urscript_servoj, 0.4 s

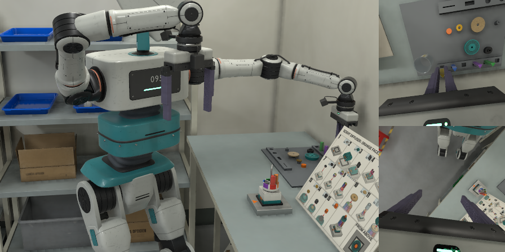R joints 133 22 -104 85 -51 98 -120, 431 -92 1166, 0 0 -100, 0 100 0, 128. L joints 92 71 -106 47 100 -81 35, 430 673 873, 0 0 -100, -87 49 0, 15. Torso joints 353. Base. Camera 1350 -830 1514, -74 60 -31, 62 78 1
servoj([2.3157, 0.3892, -1.8146, 1.4782, -0.8978, 1.7021, -2.0938]) # right
rq_move(0) # right
servoj([1.6104, 1.2383, -1.8431, 0.8128, 1.7420, -1.4058, 0.6165]) # left
rq_move(225) # left
set_torso([0.353])
set_base([0.000, 0.000, 0.0000])

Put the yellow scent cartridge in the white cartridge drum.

servoj([2.3152, 0.3891, -1.8148, 1.4790, -0.8983, 1.7010, -2.0934]) # right
servoj([1.8786, 1.2968, -1.8550, 1.0639, 1.6387, -1.6288, 0.4939]) # left
rq_move(241) # left
set_base([0.000, 0.000, 0.0002])
